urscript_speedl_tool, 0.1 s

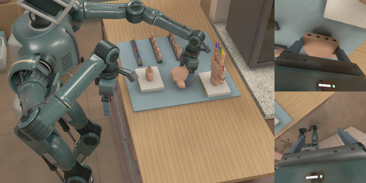R -93 996 962, 0 100 0, -13 0 -99, 110. L 219 1294 1417, -18 98 -3, 19 0 -98, 98. Base. Camera 2215, 0 70 71, 100 0 0

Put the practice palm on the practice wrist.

speedl(in_tool([0.000, 0.000, 0.000, 0.00, 0.00, 0.00]), a=5) # right
rq_move(0) # right
speedl(in_tool([-0.061, 0.004, -0.083, 0.01, 0.05, 0.00]), a=5) # left
rq_move(52) # left
set_base([0.000, 0.000, 0.00])
